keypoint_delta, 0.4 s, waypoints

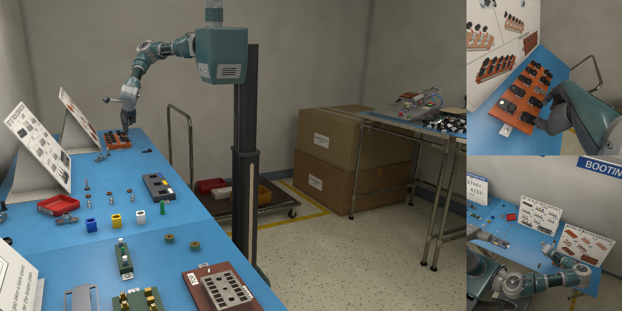R -527 413 1684, -2 100 -2, -40 1 92, 17, tips 15 24 124, 15 70 126, 6 44 74, -10 40 66, -21 39 59. Base. Camera 1389, 0 30 95, 100 -1 0

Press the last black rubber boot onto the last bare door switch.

R631528406503501508505501499t500500500i500500500m500500501r500500500l500500500 B500500500
